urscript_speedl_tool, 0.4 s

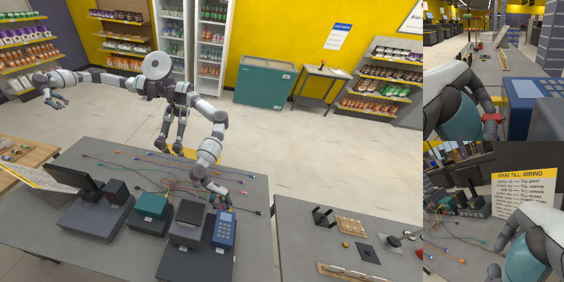R -1019 706 1064, 76 65 5, 6 0 -100, 10, tips 24 36 133, 26 80 135, 9 54 92. L 140 898 420, 21 77 -60, -97 24 -2, 0, tips 22 -43 133, 27 -70 136, 9 -56 79. Base. Camera 1013, 6 67 74, 100 -9 0

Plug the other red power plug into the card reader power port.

speedl(in_tool([0.000, 0.000, 0.000, 0.00, 0.00, 0.00]), a=5) # right
rq_move(233) # right
set_thumb([0.000, 0.000, 0.000]) # right
set_index([0.000, 0.000, 0.000]) # right
set_middle([0.000, 0.000, 0.000]) # right
speedl(in_tool([0.013, 0.004, 0.009, 0.00, 0.00, 0.00]), a=5) # left
rq_move(255) # left
set_thumb([0.000, 0.000, 0.000]) # left
set_index([0.000, 0.000, 0.000]) # left
set_middle([0.000, 0.000, 0.000]) # left
set_base([0.000, 0.000, 0.000])
